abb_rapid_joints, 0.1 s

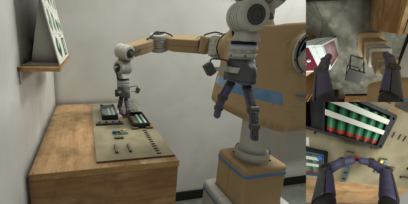R joints 96 45 -110 76 -73 12 18, 436 -385 48, -2 9 -100, -23 97 9, 5, tips 0 -12 130, 0 10 131. L joints 140 40 -112 135 -71 33 -86, 279 253 233, 0 0 -100, 0 -100 0, 126, tips 0 75 146, 0 -74 147. Torso joints 501. Base. Camera 611 721 413, -27 -93 -25, -96 27 4
T_ROB_R: MoveAbsJ [95.9,45.3,-109.8,76.2,-72.6,11.9,18.1], vmax, fine, tool0;
T_ROB_R: g_MoveTo 5.3;
T_ROB_R: Set_thumb [0.0,-11.8,129.7];
T_ROB_R: Set_index [0.0,10.1,130.6];
T_ROB_L: MoveAbsJ [139.6,39.9,-111.9,135.5,-71.3,32.8,-86.1], vmax, fine, tool0;
T_ROB_L: g_MoveTo 126.1;
T_ROB_L: Set_thumb [0.0,74.6,146.0];
T_ROB_L: Set_index [0.0,-74.1,146.5];
Set_torso [500.9];
Set_base [0.0,0.0,0.0];

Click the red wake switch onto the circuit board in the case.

T_ROB_R: MoveAbsJ [96.8,39.2,-112.1,73.5,-72.4,13.6,4.4], vmax, fine, tool0;
T_ROB_R: g_MoveTo 0.0;
T_ROB_R: Set_thumb [0.0,-6.8,126.8];
T_ROB_R: Set_index [0.0,2.2,126.4];
Set_base [0.0,0.1,0.0];
